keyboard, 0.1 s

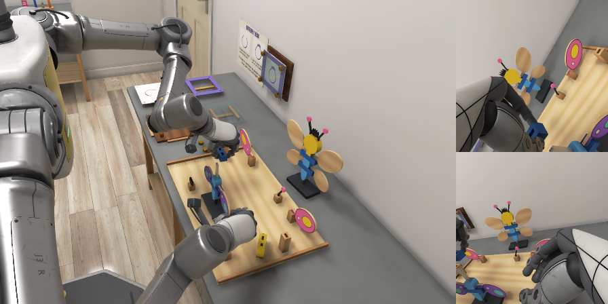R 30 661 602, -23 64 73, 95 0 30, 18, tips 16 33 135, 26 68 136, 6 67 135, -11 43 71. L 14 652 844, -4 93 35, -98 3 -19, 8, tips 16 -34 134, 17 -67 135, 7 -48 67, -11 -46 60. Base. Camera 901, 3 60 80, 100 -4 0

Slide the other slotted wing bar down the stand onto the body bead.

L> f5 s2 x8
